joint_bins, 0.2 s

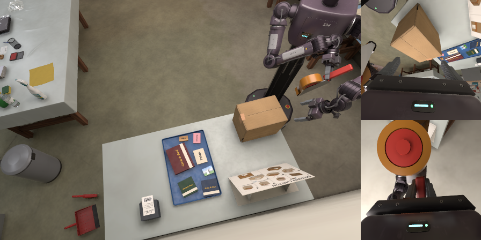R joints 41 -8 -59 121 -52 -111 51, 411 143 502, 87 23 -43, -47 61 -64, 22. L joints 105 27 -108 65 -60 44 46, 617 72 410, -4 -57 -82, 100 -8 0, 110. Torso joints 919. Base. Camera 1377 -203 1492, -36 -28 -89, -43 90 -10

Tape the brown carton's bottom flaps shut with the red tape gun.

132 159 130 143 120 154 142 0 126 124 128 123 129 127 130 254 128 128 128 128
